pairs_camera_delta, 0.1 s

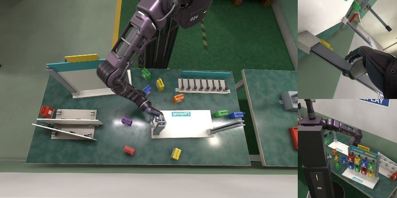R 46 150 766, 6 95 -29, 100 -7 -1, 20, tips 7 23 104, 20 55 106, 3 56 105, -9 34 50, -17 32 45. Base. Camera 920, 4 -34 -94

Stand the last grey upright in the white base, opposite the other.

position x=-2 y=+4 z=+14 rotation rx=+1.1 ry=-0.7 rz=+0.3 grip=-15 thumb thumb_x=+9 thumb_y=+30 thumb_z=-12 index index_x=-2 index_y=-17 index_z=-6 middle middle_x=+1 middle_y=-15 middle_z=-6 ring ring_x=+0 ring_y=+0 ring_z=-1 little little_x=+0 little_y=-1 little_z=+0 | base forward=+0 left=+0 turn_left=+0.0
